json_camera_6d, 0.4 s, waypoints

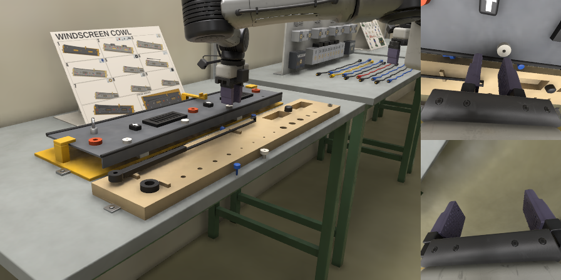R 657 -272 1333, -2 94 35, 93 -12 36, 94. L 62 -122 1167, -2 94 35, 64 -25 72, 28. Base. Camera 344, 2 -94 -34
{"right": {"position": [0.657, -0.272, 1.333], "rotation": [-0.378, -0.325, 0.867, 0.926, -0.117, 0.360], "gripper": 0.094}, "left": {"position": [0.062, -0.122, 1.167], "rotation": [-0.767, -0.241, 0.595, 0.642, -0.253, 0.724], "gripper": 0.028}, "base": [0.000, 0.000, 0.000]}

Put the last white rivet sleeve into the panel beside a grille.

{"right": {"position": [0.657, -0.272, 1.333], "rotation": [-0.378, -0.325, 0.867, 0.926, -0.117, 0.360], "gripper": 0.094}, "left": {"position": [0.083, -0.068, 1.017], "rotation": [-0.650, -0.273, 0.709, 0.760, -0.207, 0.616], "gripper": 0.037}, "base": [0.000, 0.000, 0.000]}
